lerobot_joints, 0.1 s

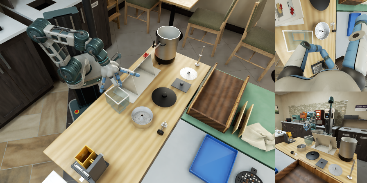R joints 24 -75 -27 132 7 46 65, 437 166 1061, 36 31 -88, 90 -38 23, 0, tips 0 -9 152, 120 0 142, 0 7 150, -120 0 142. Torso joints 571. Base. Camera 1098 -48 1862, -56 28 -78, 43 90 1
{"j1.pos": 23.5, "j2.pos": -75.2, "j3.pos": -26.7, "j4.pos": 132.3, "j5.pos": 7.4, "j6.pos": 46.2, "j7.pos": 65.1, "grip.pos": 0, "thumb_x.pos": 0.0, "thumb_y.pos": -8.8, "thumb_z.pos": 152.4, "index_x.pos": 120.1, "index_y.pos": 0.0, "index_z.pos": 141.6, "middle_x.pos": 0.0, "middle_y.pos": 7.3, "middle_z.pos": 150.5, "ring_x.pos": -120.0, "ring_y.pos": 0.0, "ring_z.pos": 141.7, "t1.pos": 570.9, "forward.pos": 0.0, "left.pos": 0.0, "turn_left.pos": 0.0}

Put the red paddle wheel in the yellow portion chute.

{"j1.pos": 13.5, "j2.pos": -82.6, "j3.pos": -28.1, "j4.pos": 130.8, "j5.pos": 19.9, "j6.pos": 51.8, "j7.pos": 65.9, "grip.pos": 9, "thumb_x.pos": 0.0, "thumb_y.pos": -18.5, "thumb_z.pos": 157.4, "index_x.pos": 124.5, "index_y.pos": 0.0, "index_z.pos": 138.4, "middle_x.pos": 0.0, "middle_y.pos": 18.2, "middle_z.pos": 157.8, "ring_x.pos": -124.4, "ring_y.pos": 0.0, "ring_z.pos": 137.6, "t1.pos": 570.9, "forward.pos": 0.0, "left.pos": 0.0, "turn_left.pos": 0.0}
